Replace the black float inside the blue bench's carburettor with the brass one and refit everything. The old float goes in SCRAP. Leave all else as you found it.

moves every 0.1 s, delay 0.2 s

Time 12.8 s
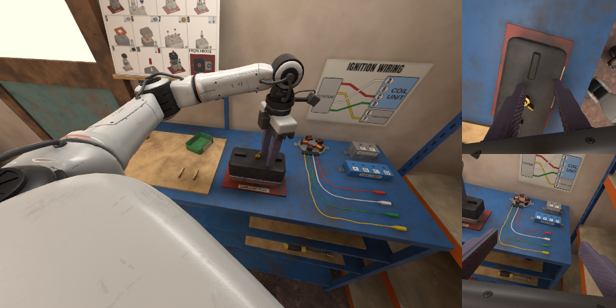C543 R603536249512550586599495489128e610564151 L531595345500600499523499403044e458542342 E542543

L480500500500502500500
L478501495500501501500
L483500490500501500500
L490500487500501500500
L498500487500502501500
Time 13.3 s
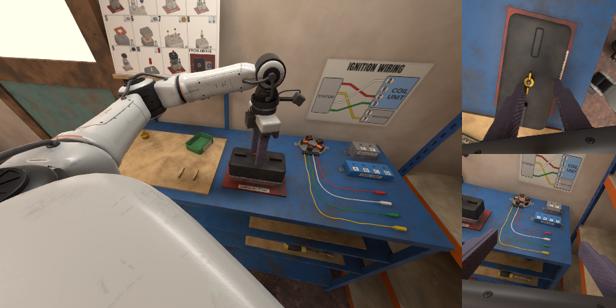C543 R603536249512550586599495489128e610564151 L521595345500600500519500402044e449543342 E542543

L505500486499502501500
L511500488499502500500
L516500492499502500500
L519500498500502500500
L520500502500503499500
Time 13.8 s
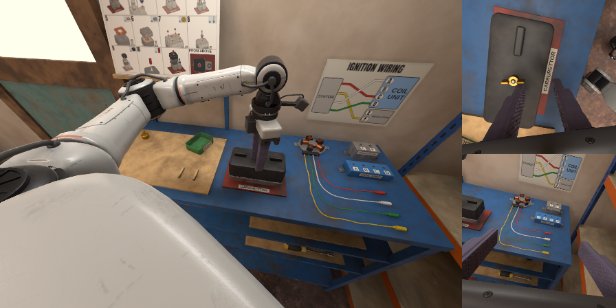C543 R603536249512550586599495489128e610564151 L523595339500600500516500401045e448543342 E542543

L518500507
L512500511500502500500
L505500513500502500500
L498499513500502499500
L492499513501502499500
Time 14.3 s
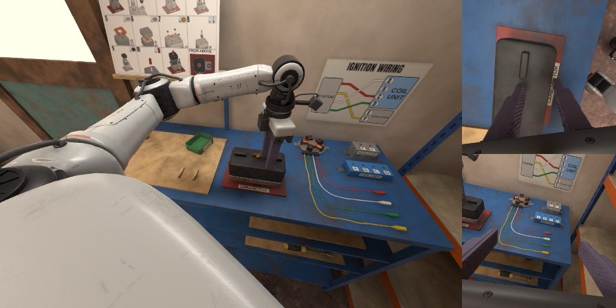C543 R603536249512550586599495489128e610564151 L530595342499600500512500401044e457543342 E542543

L486500511501502500500
L482500506500502500500
L478500501500502500500
L478501495
L483500490500501501500
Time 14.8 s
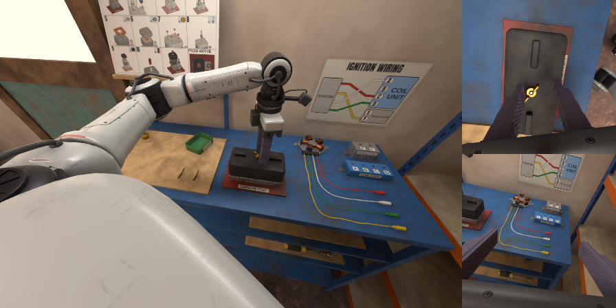C543 R603536249512550586599495489128e610564151 L525594347501600500508500400044e452543342 E542543

L491500488500502501500
L498500487500502501500
L504500486499502501500
L511500488499502500500
L512500491
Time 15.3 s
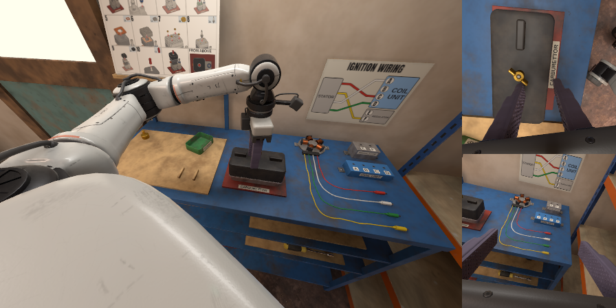C543 R603536249512550586599495489128e610564151 L519595341500600501505501400045e445543341 E542543

L507500496500501500500
hold
hold
L510500500499501499500
L518500501499502499500
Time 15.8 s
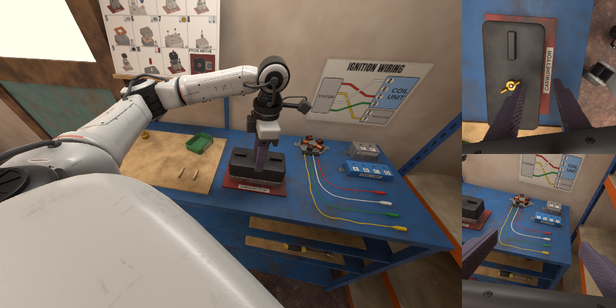C543 R603536249512550586599495489128e610564151 L522595339499600501504501400044e450543342 E542543

L519500504500503500500
L515500508
L508499512500502499500
L501499514500502499500
L495500514501502499500
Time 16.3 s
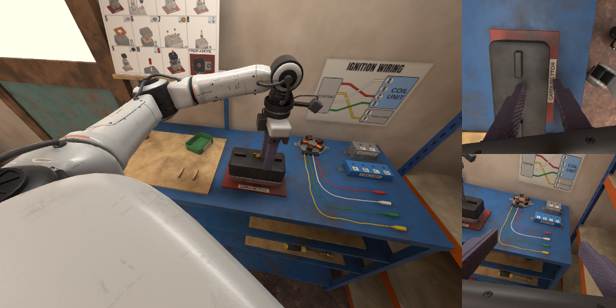C543 R603536249512550586599495489128e610564151 L530595341499600500501500400044e456543342 E542543

L489500512501502500500
L483500509501502500500
L479500505501502500500
L477500500
L481500494500501500500
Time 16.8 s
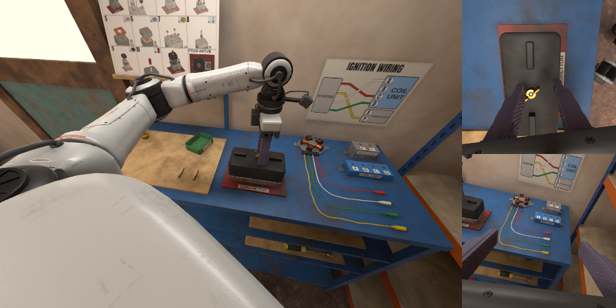C543 R603536249512550586599495489128e610564151 L525594346500600500496500400044e452543342 E542543

L489500490500502500500
L495500487500502501500
L501500486499502501500
L507500486499502500500
L514500488499502500500
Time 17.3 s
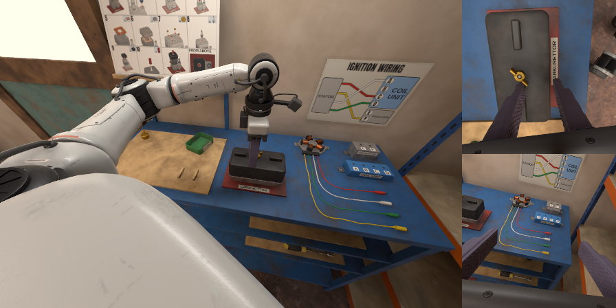C543 R603536249512550586599495489128e610564151 L518594342500600501494501400045e445543341 E542543

L518500493499503500500
L520500498
L519500503500502500500
L514500508500502500500
L508500511500502499500
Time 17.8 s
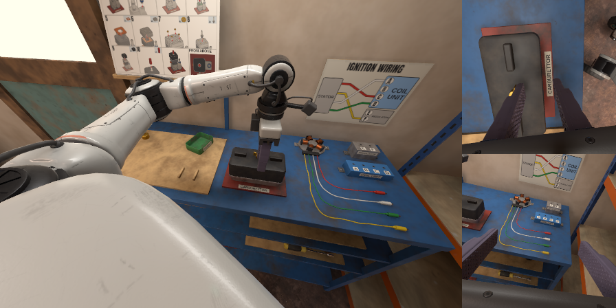C543 R603536249512550586599495489128e610564151 L526594339500600500490500401044e452543342 E542543

L501500513500502499500
L495499514501502499500
L488499513501502500500
L483500510501502500500
L479500506
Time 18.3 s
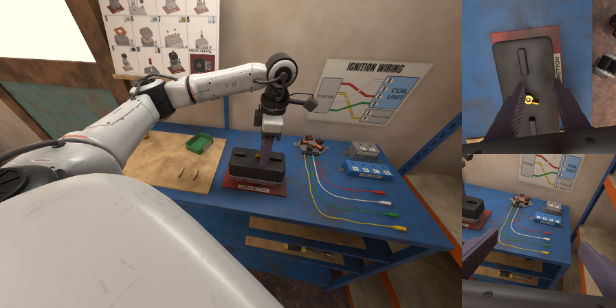C543 R603536249512550586599495489128e610564151 L527594345500600500486500401044e454543342 E542543

L479500504500501501500
L493500503
L507501506500502501500
L511503507500508501500
L509505506500515500500e508498500
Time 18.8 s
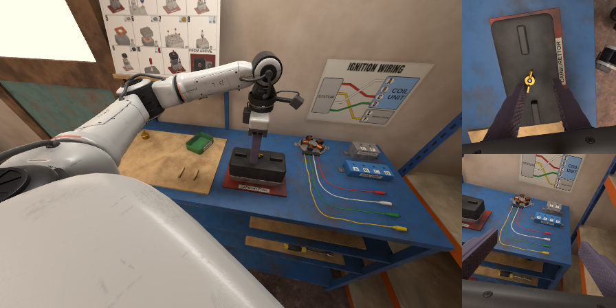C543 R603536249512550586599495489128e610564151 L521594347500600500483500401044e447543342 E542543

L505505504501517499500
L502504501501515499500
L500503500500510500500
L500501500500506500500
L500500500500503500500
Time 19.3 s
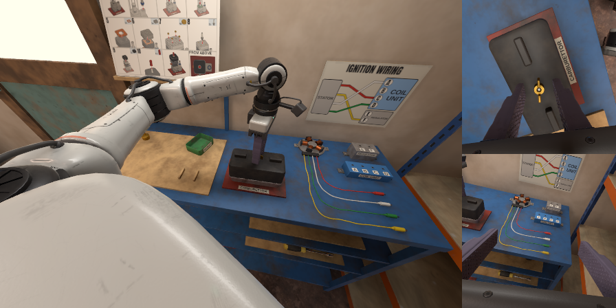C543 R603537249512550586599495489128e609566152 L524598350500600500459500409044e451544342 E542543

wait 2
L500500500500500500460
L500500500500500500460
L500500500500500500460
hold
L500500500500500500460
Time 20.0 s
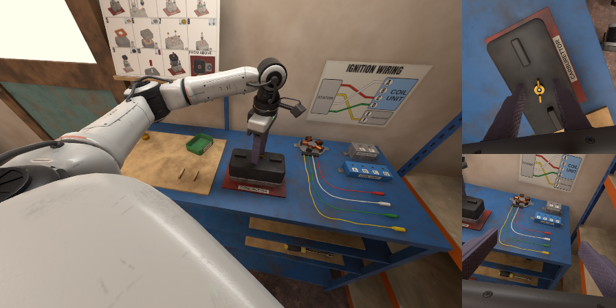C543 R603537249512550586599495489128e609566152 L524598350500600500455500411044e451544342 E542543

L500500500500500500479
L500500500
hold
L500500500500497500500
L500499500500482500500
L500499500500466500500
